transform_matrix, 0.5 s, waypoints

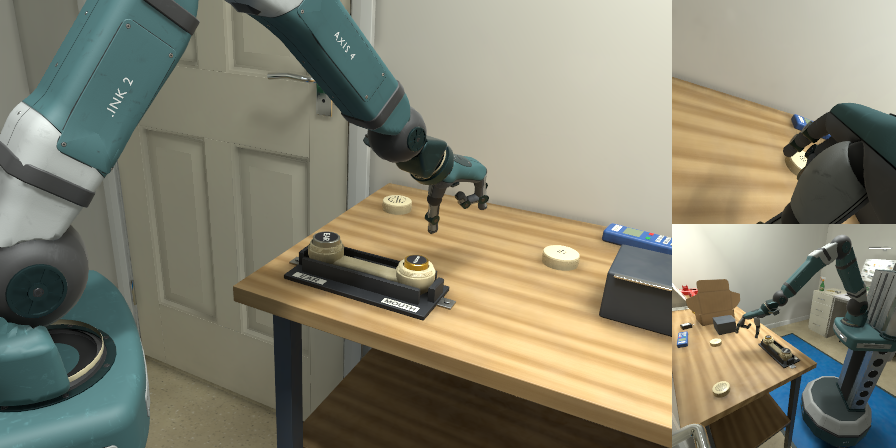R 669 175 100, 24 23 -94, 97 1 25, 55, tips 15 -1 125, 15 94 126, 6 43 74. Base. Camera 106 -577 480, 39 83 -40, 91 -42 1
matrix: -0.065 0.969 0.237 0.669 0.973 0.009 0.232 0.175 0.223 0.245 -0.943 0.100; gripper: 0.055; thumb: 0.015 -0.001 0.125; index: 0.015 0.094 0.126; middle: 0.006 0.043 0.074
base: 0.000 0.000 0.000

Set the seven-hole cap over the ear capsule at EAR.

matrix: 0.266 0.956 0.126 0.836 0.908 -0.293 0.299 0.102 0.323 0.035 -0.946 0.069
